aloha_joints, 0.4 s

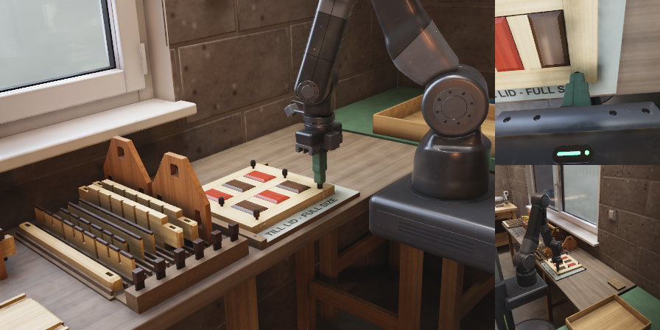R joints -25 37 126 -1 17 26, 341 57 857, 1 0 -100, -1 -100 0, 0. Torso joints 485. Base. Camera -434 1043 1359, 67 -66 -35, -71 -70 -6
[-0.432, 0.645, 2.194, -0.013, 0.297, 0.450, 0.00, 0.485, 0.000, 0.000, 0.000]

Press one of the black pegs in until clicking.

[-0.425, 0.586, 2.175, -0.004, 0.377, 0.435, 0.00, 0.483, 0.000, 0.000, 0.000]
